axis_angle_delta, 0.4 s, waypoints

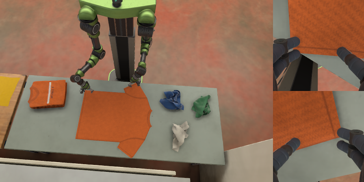R 392 -315 844, 0 0 -100, -26 -97 0, 60, tips 0 -39 146, 12 38 146, -12 38 146. L 290 145 843, 1 0 -100, 53 -85 0, 60, tips 0 39 145, 12 -38 146, -12 -38 146. Base. Camera 1137 192 2599, -40 -1 -91, -6 100 2

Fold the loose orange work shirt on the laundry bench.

right position: 0.1 0.5 -2.5; rotation: -0.72 0.03 0.70 0.1; gripper: 6.0; thumb: 0.0 0.0 0.0; index: 0.0 0.0 0.0; middle: 0.0 0.0 0.0
left position: -0.2 -0.1 -2.5; gripper: 6.0; thumb: 0.0 0.0 0.0; index: 0.0 -0.1 0.0; middle: 0.0 -0.1 0.0
